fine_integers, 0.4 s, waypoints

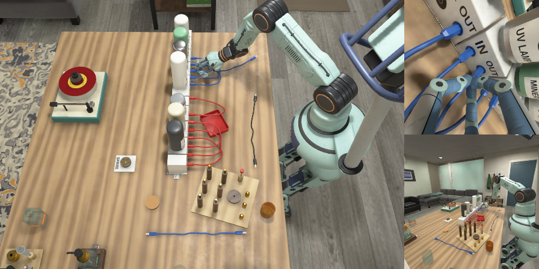R 491 -382 49, 75 -1 -66, 32 -86 39, 0, tips 0 -7 145, 2 3 141, -9 5 144. Base. Camera 462 810 1469, 1 -50 -87, -100 0 0
49064,-38211,4871,25809,6896,11630,0,0,-707,14486,163,322,14107,-949,515,14444,0,0,0

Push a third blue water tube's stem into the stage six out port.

48782,-38212,4874,25769,6915,11673,0,0,548,13780,-185,-101,13837,952,-515,13057,-15,-16,-2
